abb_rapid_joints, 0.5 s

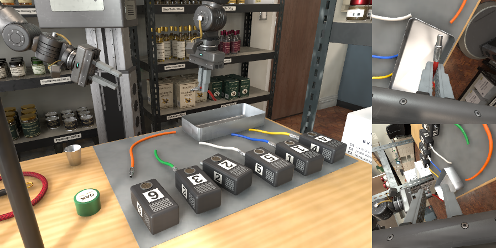R joints 91 -11 -137 90 22 -12 -173, 440 251 201, 5 91 -41, -3 -41 -91, 30. L joints 91 84 -107 119 -75 -2 82, 328 497 154, -4 -9 -99, -67 -74 9, 7. Torso joints 804. Camera 1172 570 384, -91 -14 -39, -15 99 -2
T_ROB_R: MoveAbsJ [91.1,-11.0,-137.5,90.0,22.3,-12.5,-172.6], vmax, fine, tool0;
T_ROB_R: g_MoveTo 29.6;
T_ROB_L: MoveAbsJ [90.6,83.7,-106.7,118.9,-74.6,-2.0,82.2], vmax, fine, tool0;
T_ROB_L: g_MoveTo 6.6;
Set_torso [804.1];

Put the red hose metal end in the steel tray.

T_ROB_R: MoveAbsJ [91.0,-10.9,-137.5,89.9,22.4,-12.4,-172.6], vmax, fine, tool0;
T_ROB_L: MoveAbsJ [89.6,89.6,-106.0,118.6,-75.7,-7.8,65.7], vmax, fine, tool0;
T_ROB_L: g_MoveTo 0.0;
